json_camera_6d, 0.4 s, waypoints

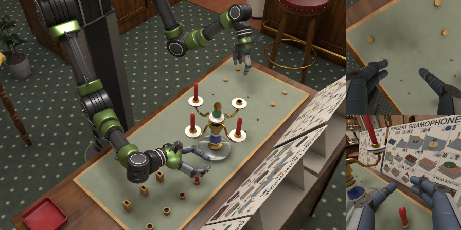R 108 162 1181, 96 21 17, -4 72 -70, 27, tips 0 -23 146, 12 21 147, -12 22 147. L 302 -213 1532, 4 70 72, 27 68 -68, 65, tips 0 41 145, 12 -40 146, -12 -40 147. Base. Camera 1112, -4 -69 -72
{"right": {"position": [0.108, 0.162, 1.181], "rotation": [0.267, -0.664, -0.699, -0.037, 0.717, -0.696], "gripper": 0.027, "thumb": [0.000, -0.023, 0.146], "index": [0.012, 0.021, 0.147], "middle": [-0.012, 0.022, 0.147]}, "left": {"position": [0.302, -0.213, 1.532], "rotation": [0.962, -0.224, 0.159, 0.271, 0.683, -0.679], "gripper": 0.065, "thumb": [0.000, 0.041, 0.145], "index": [0.012, -0.040, 0.146], "middle": [-0.012, -0.040, 0.147]}, "base": [0.000, 0.000, 0.000]}

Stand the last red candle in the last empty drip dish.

{"right": {"position": [0.076, 0.188, 1.219], "rotation": [0.266, -0.643, -0.718, -0.099, 0.723, -0.684], "gripper": 0.027, "thumb": [0.000, -0.023, 0.146], "index": [0.012, 0.021, 0.147], "middle": [-0.012, 0.022, 0.146]}, "left": {"position": [0.302, -0.213, 1.532], "rotation": [0.962, -0.224, 0.158, 0.271, 0.683, -0.679], "gripper": 0.065, "thumb": [0.000, 0.042, 0.145], "index": [0.012, -0.040, 0.146], "middle": [-0.012, -0.041, 0.147]}, "base": [0.000, 0.000, 0.000]}
